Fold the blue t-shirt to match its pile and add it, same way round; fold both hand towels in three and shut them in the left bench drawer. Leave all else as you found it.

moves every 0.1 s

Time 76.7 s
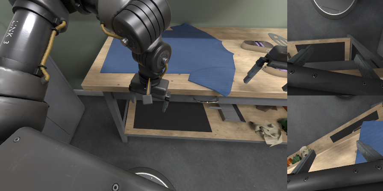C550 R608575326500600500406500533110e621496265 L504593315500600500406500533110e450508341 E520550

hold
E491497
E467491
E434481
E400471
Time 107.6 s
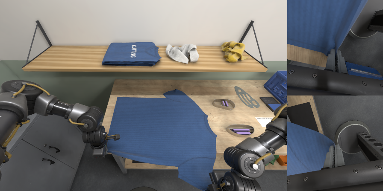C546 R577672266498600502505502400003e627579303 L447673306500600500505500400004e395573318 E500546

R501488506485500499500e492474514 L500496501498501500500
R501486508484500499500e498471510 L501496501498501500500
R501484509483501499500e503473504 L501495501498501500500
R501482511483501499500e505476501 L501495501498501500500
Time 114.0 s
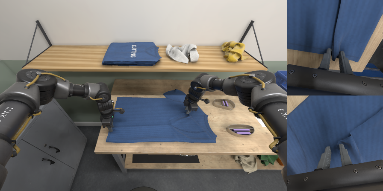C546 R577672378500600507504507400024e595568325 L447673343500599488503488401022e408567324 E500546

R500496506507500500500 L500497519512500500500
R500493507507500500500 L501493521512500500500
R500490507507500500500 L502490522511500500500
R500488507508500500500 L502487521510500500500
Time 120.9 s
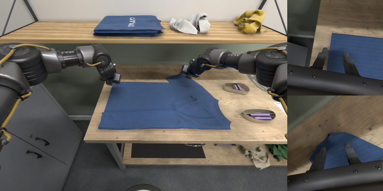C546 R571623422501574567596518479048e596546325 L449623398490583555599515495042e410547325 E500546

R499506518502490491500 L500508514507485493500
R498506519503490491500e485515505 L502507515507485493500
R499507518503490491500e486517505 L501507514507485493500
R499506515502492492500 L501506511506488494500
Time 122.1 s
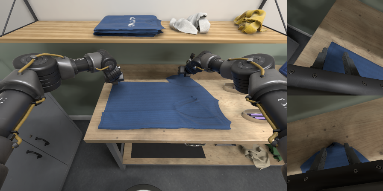C546 R570628434500571571600500500048e585555328 L450628408483577562597500526042e417555327 E500546

R498506507 L498507509
R498508506 L499508508
R499508505 L499508507
R500509504 L499509505
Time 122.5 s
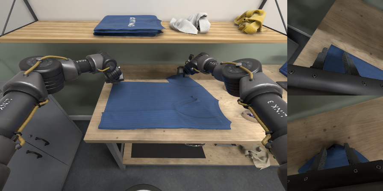C546 R569631436500571571600500500048e580560329 L449631411483577562597500526042e419557327 E500546

R499510503 L500509504
R500509502 L500508502
R499507501 L500506501
hold
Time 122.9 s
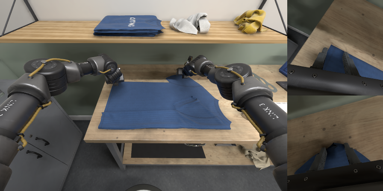C546 R569634438500570571600500500048e577564330 L449634413483577562597500526042e420559328 E500546

hold
hold
hold
R500504500499500500497 L501504501499500499497
L503504501
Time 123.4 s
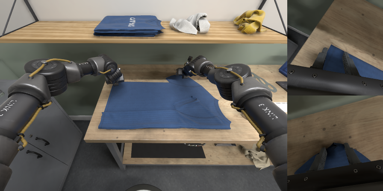C545 R569634438500570571600500500048e577564330 L449634413483576562597500526042e420559328 E500546

L504504501
R501504501499500500497 L505503501500500500497
L505503501
R501504500499500500497 L505503501499500500497
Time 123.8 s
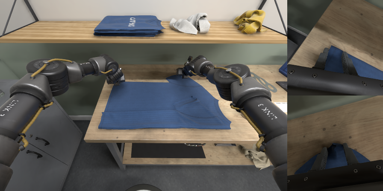C545 R569634438500570571600500500042e576565330 L450634413483576563597500526036e422559328 E500546

L504503501
R500504500499500500497 L505503501499500499497
L505503501500500499500
R500503500499500500497 L505503501500500499497
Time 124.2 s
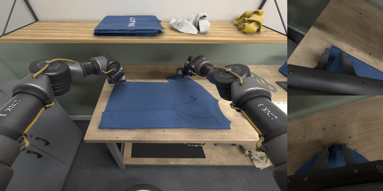C546 R569634438500570571600500500037e576565330 L452634413483576562596500526030e423559328 E500546

L503503501
R500503500500500500497 L502503501499500500497
hold
R500503500499500500497 L501503500500500500497
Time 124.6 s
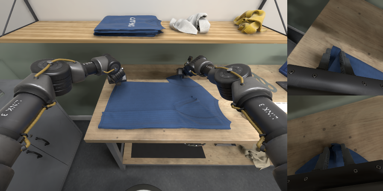C546 R569634438500570571600500500031e577564330 L453634414483577562596500527025e424559328 E500546

hold
R500503500499500500497 L500503500499500500497
hold
R501503500500500500497 L501503501499501499497
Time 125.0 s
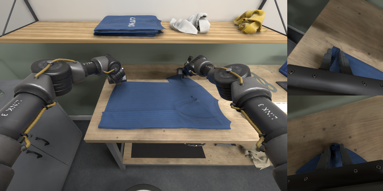C546 R569634438500571571600500500026e576564330 L453634413483576562596500527019e424559328 E500546

hold
R500503500499500500497 L500503500500500500497
hold
R500504500499500500497 L500503500499500500497
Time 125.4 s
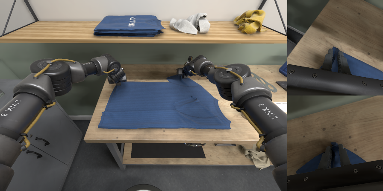C546 R569634438500571571600500500020e577564330 L453634413483576562596500526014e424560328 E500546

hold
R500503500500500500497 L500503501499500500497
L500503501500500500500
R500504500499500500497 L501503501500500500497
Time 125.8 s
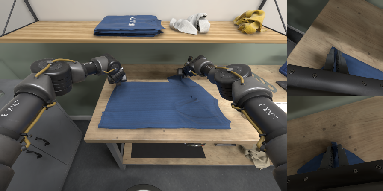C546 R569634438500570571600500500015e577564330 L453634414483576562596500526008e424560328 E500546

hold
R500503500499500500497 L500503500
hold
R500503500499500500497
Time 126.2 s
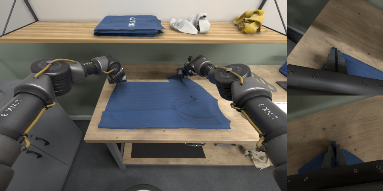C546 R569634438500570571600500500009e577564330 L453634414483576562596500526004e424560328 E500546

R500502500500500500495 L500502500499500500490
R501497497502499500500 L499499499500500500500
R501489493504500500500e531485496 L499494497501500500500e496493500
R502478488506500500500 L499488494503500500500e490489499
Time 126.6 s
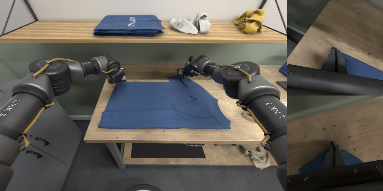C546 R569632436500569573600500500004e583561328 L453633412483576563597500526004e423558328 E500546

R501471482508500500490 L500483492504501501500
R501469477509500500500 L498485490504501501500
R499471475509500500500 L499486489504502501500
R499473474509499500500 L498488489504502501500
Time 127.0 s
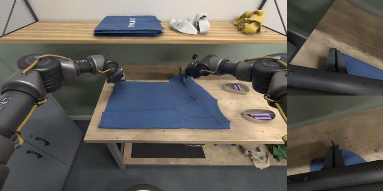C546 R570620428501559581600500500004e601551324 L452627409483572567597500524004e417555327 E500546

R499475472509499500500 L499489489504502501500
R500478471509500500500 L499490488505502501500
R500480470508500500500 L500490486505502501500
R500482469506500500500 L498492485504503501500
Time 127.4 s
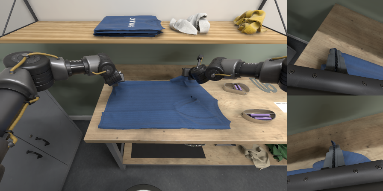C546 R570611416500548587600500500004e613546317 L452623404484567573598500521004e411552326 E500546

R499484468 L499492484504503501500
R500486466502500500500 L498493482504503501500
R500488466e517490486 L499493482504503501500
R500491465501500500500e515491487 L498494482504503501500
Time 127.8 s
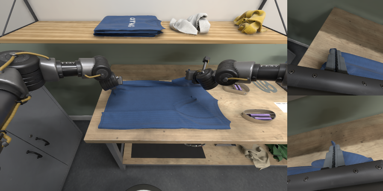C546 R570604401500545589600500500004e622542311 L451619396487562577599500517004e406551324 E500546

R499494465e513493488 L500495482504503500500
R500499464499500500500e512496490 L499499481503502500500
R500503464497500500500e508495493 L499501482502502500500
R500508464496500500500 L500503482501503500500
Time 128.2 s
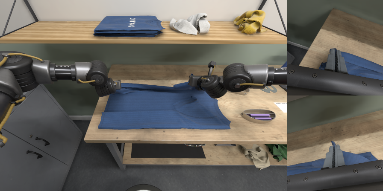C546 R570603386499546589600500501004e627540306 L451619389490559580599499513004e402551323 E500546

R500511464495500500500 L500504482500503500500
R500514464495501500500 L500505482499503500500
R500515466495501500500 L500506484499503500500
R500518468494500499500 L499507485499503500500
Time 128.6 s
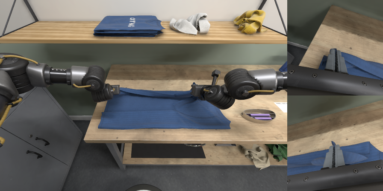C546 R570608371499551586600501500004e629539305 L452620381494559580600500508004e399552322 E500546

R500520470494500499500e491496507 L499508487499503500500
R500523471494500500500 L500509487498503500500
R500525473493501500500 L500510488497503500500
R500529474493501500500e492515509 L500511489496503500500e495503497
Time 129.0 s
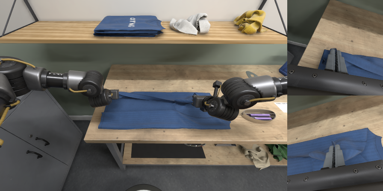C546 R570617359499558581600500500004e626540308 L452624376497561579600500504004e396554320 E500546

R500530476494500500500e497521506 L500512490497503500500e493502496
R500528481495500500500e500520503 L500511492498503500500
R500520487496500500500e500514503 L500508495498502500500
R500511493
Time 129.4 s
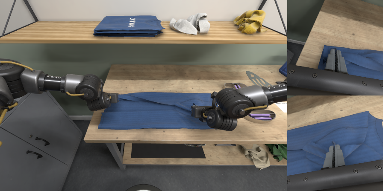C546 R570628351500564577600500500004e625547309 L451628373500564577600500500004e394555319 E500546

R500503497
L500500500
hold
hold
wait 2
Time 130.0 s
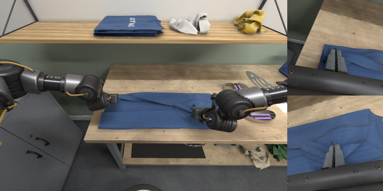C546 R570628350500564577600500500004e625548309 L451629373500564576600500500004e394555319 E500546

R500500500 L500495503
L500489508501500500500
L500484515502500500500
L500482519502500500500
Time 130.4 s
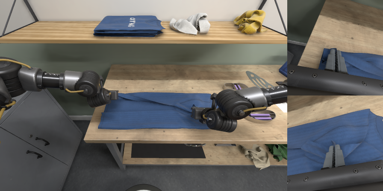C546 R570628350500564577600500500004e625548309 L451624377500563577600500500004e394553319 E500546

L500484523502500500500
L500490524
L500495526
L500496527499500499500
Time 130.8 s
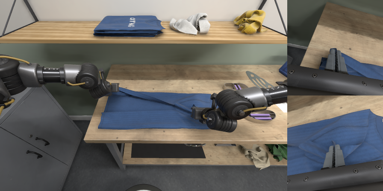C546 R570628350500564577600500500004e625548309 L451620388499563578600500501004e394551319 E500546

L500497528
L501498528498501500500
L501503527e511498505
L500507527498500500500e513501505
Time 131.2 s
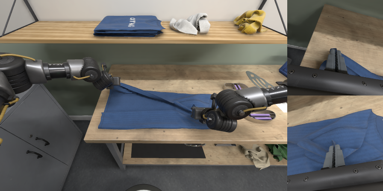C546 R570628350500564577600500500004e625548309 L452621399500565576600500500004e397551321 E500546

L499512525498500500500
L500516520498500500500
L499512504
L499504488501500500500
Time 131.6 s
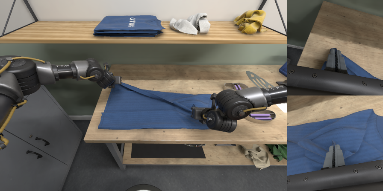C546 R570629350500564577600500500004e625548309 L451626404500566575600500500004e401554322 E500546

L498499476502500500500
L498500471502500500500
L498503471
L499506473
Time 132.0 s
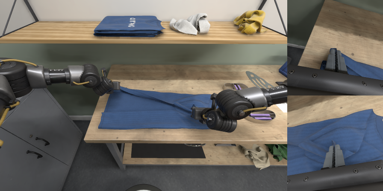C546 R570628351500564577600500500004e625548309 L451626393500565576600500500004e396554320 E500546

L500507478
L500506485
L500504492
hold
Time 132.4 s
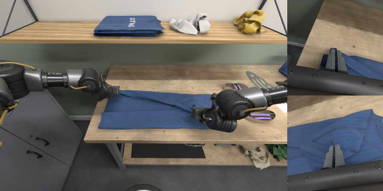C546 R570628350500564577600500500004e625548309 L451628388500565576600500500004e394556319 E500546

hold
hold
hold
R500501495500500500510 L499501495501500500510
R500502489 L499502489
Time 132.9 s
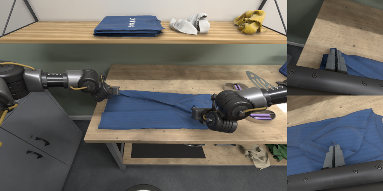C546 R570629349500564577600500500007e625548309 L451629386500564577600500500004e393556319 E500546

R499502485499500500500 L498503482e496499499
R499501483497500500500e470485522 L498503478
R500501484497500499497e464482521 L498502476500500500497
R501501484496500499500e464480520 L498502474
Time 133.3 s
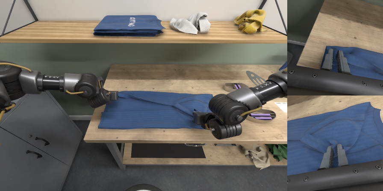C546 R570629342499567575600500501012e615543316 L450629377500564577600500500013e392556318 E500546

R501500484494500499509 L498500474498500500500
R501500484492501500500 L498500473496499500500
R502498486491501500500 L499497475494499500500
R502495488489500500500e518486487 L500495476493500501500
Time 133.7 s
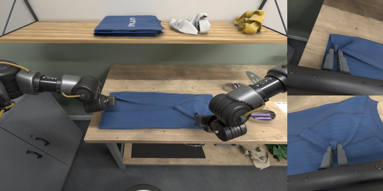C546 R570629336500575566600500500013e610537318 L450629367500568573600499500011e392555318 E500546

R502492490487500500500e526485481 L499492480492500501500
R501488493487500500500e526482479 L499488482490500500503e505473503
R502483495486500500500e523479478 L499482485489500500500e506462500
R502479496486500500500e519476478 L498478487490500501500e506457498
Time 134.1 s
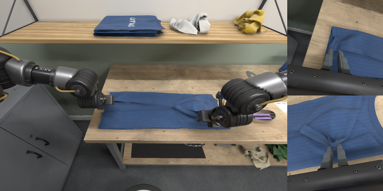C546 R571623333500586551600499500013e619530310 L449623359500577563600499500014e394544319 E500546

R502480496489500501500e514478481 L499479490492500500500e505461496
R502484497492500501500 L500483494494500500500
R501491499 L500490498496500500500
R500497500498500500500
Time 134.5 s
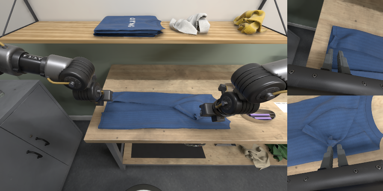C546 R571618333500591542600500500013e624523304 L449617357500582558600500500014e394533318 E500546

hold
hold
hold
hold
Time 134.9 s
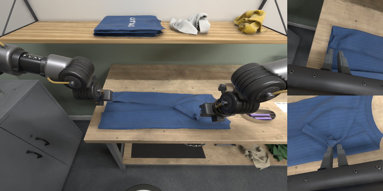C546 R572618332500591542600500500013e624522304 L449617357500582557600500500014e394533317 E500546

hold
hold
R499501507500500500487
R499502513
R499504519
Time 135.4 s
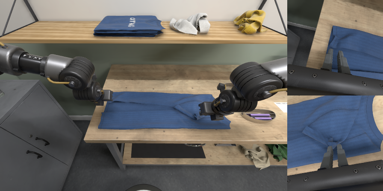C546 R571618335500591542600500500013e624523305 L449617357500582557600500500014e395533317 E500546

R499507522
R498509522
R498511517
R498511512
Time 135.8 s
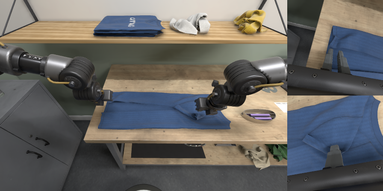C546 R570622343500591542600500500000e623527307 L449617357500582557600500500014e394533317 E500546

R499513507
R498516502
R498519498
R498516494e499518505
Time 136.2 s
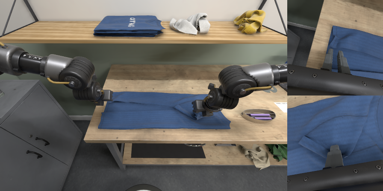C546 R570628345500591542600500500000e622533309 L449617357500582557600500500014e394533317 E500546

R498512490e501516503
R497507484e499511503
R496504480e495503504 L500499499
R495502478e493500505
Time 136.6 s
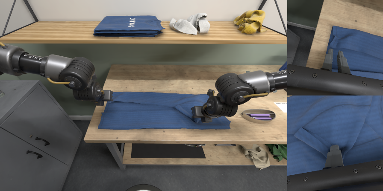C546 R569632339500591542600500500000e621537311 L449618357500582557600500500014e394533317 E500546

R495502478
R497500485498500500500
R497495493496500500500
R498487499495500500500
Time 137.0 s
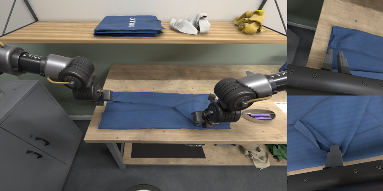C546 R567632333500592540600500500000e619536312 L449617357500582557600500500014e395533317 E500546

R498480502494500500500 L500500500
R499478504493500500500
R499479504492500500500
R500480503492500500500
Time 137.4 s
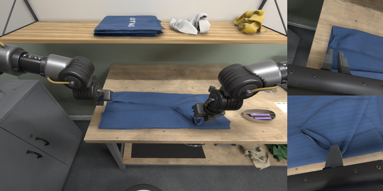C546 R567623334500595531600500500000e620528309 L449617357500582557600500500014e395533317 E500546

R500481503492500500500
R500485502493500500500
R499489501495500500500
R500494501497500500500
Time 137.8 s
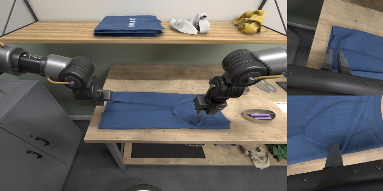C546 R566617335500598522600500500000e620524307 L449617357500582557600500500014e395533317 E500546

hold
R500500500
hold
B501500500
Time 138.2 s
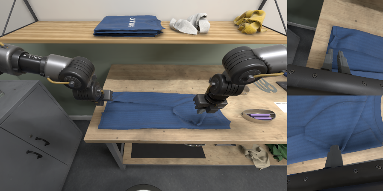C546 R566616335500598521600500500000e620523307 L449617357500582557600500500014e394533317 E500546

B510500500
B525500500
B539500501
B549500502
